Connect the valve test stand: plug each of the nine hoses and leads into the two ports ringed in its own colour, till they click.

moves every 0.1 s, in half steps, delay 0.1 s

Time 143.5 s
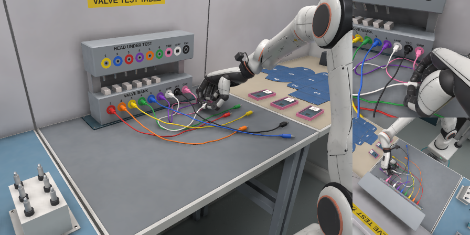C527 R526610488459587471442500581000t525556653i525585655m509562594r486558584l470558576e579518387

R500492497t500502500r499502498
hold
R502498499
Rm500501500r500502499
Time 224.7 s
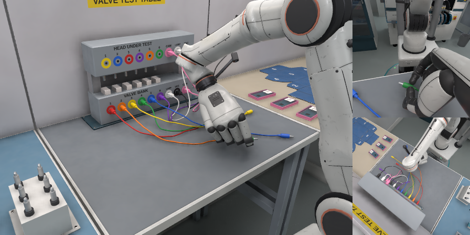C527 R550608425550587505510500400000t525551654i526579656m510563590r486560580l469559573e559513373

R498466501500470500500
R497470503499454498500t501504499i500496498
R498482504499440498500t501505499i500495498m500501500
R498496507499434498500t501506498i501494497r500501499
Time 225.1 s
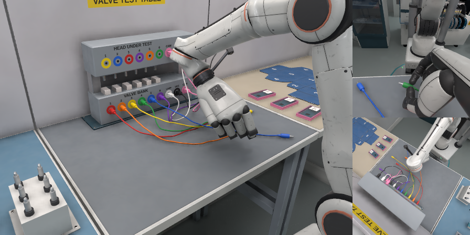C527 R550602427547587515531500405000t525551654i526579656m510563590r486560580l469559573e560511368

R498504510499432498500t501507497i501493496l500500499
R500512513499430498500i501492496m500500499
R503520516500432500500t502508496i502491495
R504530517501432502500
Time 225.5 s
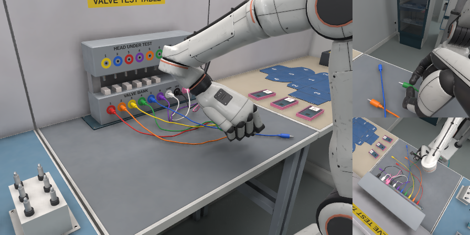C527 R549603430534587536574499433000t525551654i526579656m510564589r486561580l468559572e563507357

R506538516501438502500t501506498i501494497
R505542509501454502500t500502499i500498499
R504542505501470502500t500499500i500501500
R503530503501486502500t500498500
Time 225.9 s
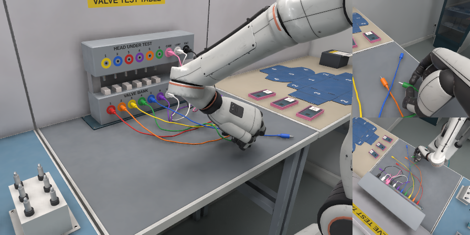C527 R549611434515587548596499472000t525551654i526579656m510564589r486561580l468559572e570504348

R501514502t500498500i500502500
R502502499498500501500t500497500i500503500
R502500499t500495500i499508500m500499503r500499502l500499502
Rm500499508r500500505
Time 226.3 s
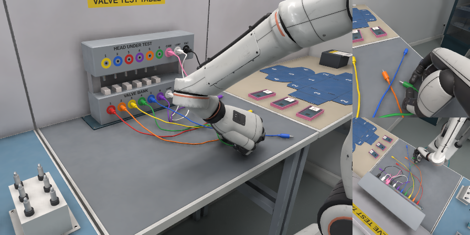C527 R548615435511586549598500478003t525548654i526581656m510564589r486561580l468559572e570504347

Rt499498500m500497510r500498505l501497507
Rm499499510r500497509l501499504
Rm499500508l502498507
Rm500500503r500499507l501499506
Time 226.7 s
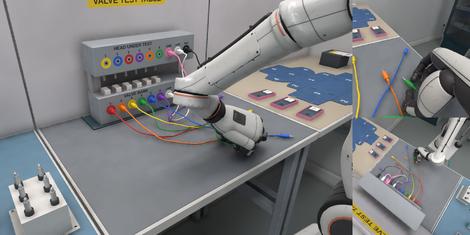C527 R548615435511587549598500478009t525545654i525588656m509561600r486558587l469557578e570504347

R502498499m500501503r500500503l501499505
R502492499r500500502
R502482499
R501470502m500500501
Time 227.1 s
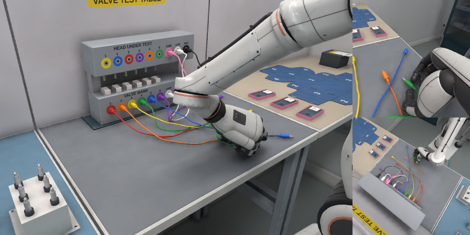C527 R549615435511587549598500478010t524545654i525589657m509562605r486557593l470555584e570504347

R500460500500502500500
R494456489500516500500
R488460479502532499500
R483474473502546499500
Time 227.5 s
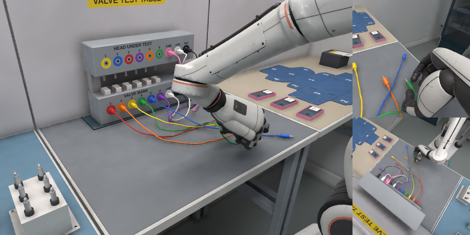C527 R548607434513587548596500473009t524545654i525589657m509562605r486557593l470555584e572504345

R480490470500552500500
R487508477500544500500
R497518490500530500500
R503516497500516500500
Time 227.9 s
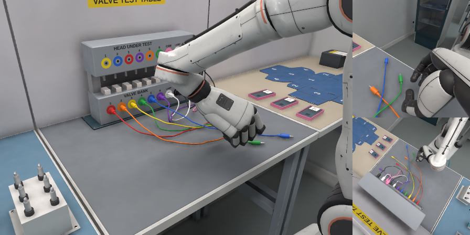C527 R545604427528587541582500443009t524545654i525589657m509562605r486557593l470555584e565506352

R503508500
hold
hold
R515504503500512500500t500498500i500502500
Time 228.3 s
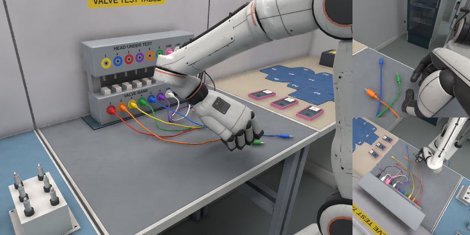C527 R545606427532586539578500437009t524545654i525589657m509562605r486557593l470555584e562507355

R530508509500524500500
R541512515498534501500
R547514516498538501500i499500500
R548516517500540500500
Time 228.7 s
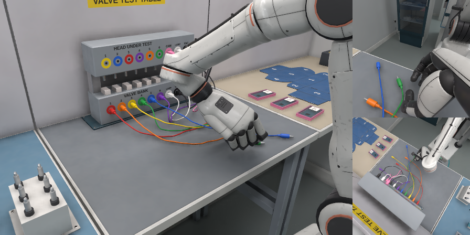C527 R551608429537587533566500425012t524543654i525590657m509562605r486557593l470555584e562508359

R544518516502538499500
R532526510500526500500
R517534504500512500500t500503500i500497500
R506526501t500505500i501495500
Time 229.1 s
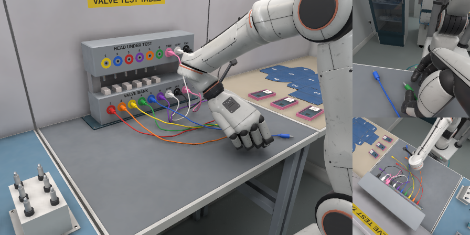C527 R560612432545587522544500410012t524543654i525590657m509562605r486557593l470555584e561511368

R502514499i501495500
R500506497t500503500i501495500
Ri500495500
Rt499498500i500495500
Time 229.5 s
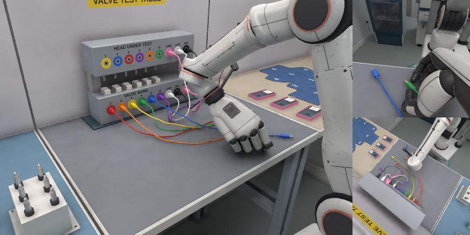C527 R560616432545586522543500410007t525546654i526586656m509562605r486557593l470555584e560511370

Ri500495500
Rt499504498i500496498m500500499r500500499l500500499
Rt500511497i501492496m500500495r500500496l501501497
Rt500516494i502488493l501501496
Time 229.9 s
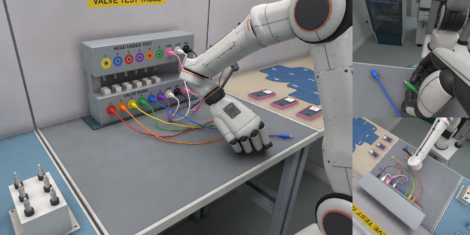C527 R561616431545587522543500410006t526545654i526581656m509562605r486557593l470555584e560511370

Ri502489495m500500495r500500496l501501496
Rt500512496i502489495m500500496r500500496l501501497
Rm500500496r500501496l501501497
Ri502490495m500500496r500501496l500501497
